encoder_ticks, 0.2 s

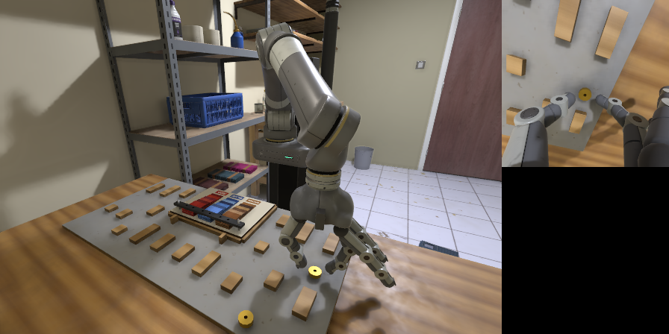R joints -20 46 19 76 -36 71 -83, 617 353 50, 0 0 -100, -27 96 0, 36, tips 0 -30 176, 30 124 157, 0 29 178, -30 125 157. Torso joints 663. Base. Camera 1014 457 408, -79 -51 -35, -53 85 -3
1817,2575,2270,2914,1643,2852,1106,36,0,-30,176,30,124,157,0,29,178,-30,125,157,663,0,0,2048

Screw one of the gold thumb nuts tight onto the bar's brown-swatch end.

1817,2583,2269,2921,1645,2835,1115,31,0,-26,176,30,125,158,0,25,178,-30,124,157,663,0,0,2048
